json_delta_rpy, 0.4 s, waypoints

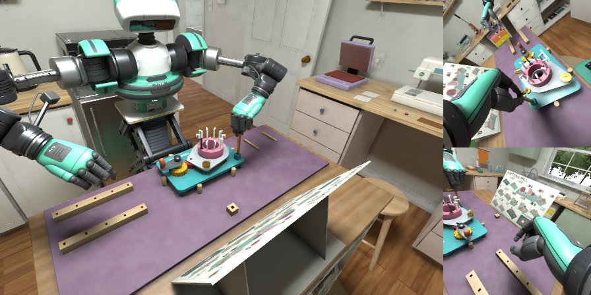R 524 -330 179, -2 47 -88, 88 43 21, 3, tips 15 34 124, 16 60 125, 6 43 74, -10 40 66, -21 39 59. L 528 84 161, -1 -1 -100, -4 100 -1, 0, tips 16 -38 124, 16 -56 125, 7 -45 63, -10 -43 56, -22 -42 51. Base. Camera 1005 -380 558, -64 52 -57, 61 79 4

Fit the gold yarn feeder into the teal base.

{"right": {"position": {"x": 0.0, "y": -0.1, "z": 0.0}, "rotation": {"roll": -0.4, "pitch": -0.3, "yaw": -0.5}, "grip": 0.04, "thumb": {"thumb_x": -0.8, "thumb_y": -0.6, "thumb_z": 0.0}, "index": {"index_x": -0.2, "index_y": 0.4, "index_z": 0.1}, "middle": {"middle_x": -0.1, "middle_y": 0.9, "middle_z": -0.7}, "ring": {"ring_x": 0.0, "ring_y": 0.0, "ring_z": -0.5}, "little": {"little_x": 0.2, "little_y": -0.1, "little_z": 0.0}}, "left": {"position": {"x": -0.2, "y": 0.7, "z": -3.1}, "rotation": {"roll": -0.1, "pitch": 0.2, "yaw": 0.4}, "thumb": {"thumb_x": 1.2, "thumb_y": -10.8, "thumb_z": -3.5}, "index": {"index_x": 1.5, "index_y": 10.4, "index_z": -4.0}, "ring": {"ring_x": 0.6, "ring_y": 1.2, "ring_z": 0.3}, "little": {"little_x": 0.5, "little_y": 0.4, "little_z": 0.1}}, "base": {"forward": 0.0, "left": 0.1, "turn_left": 0.0}}
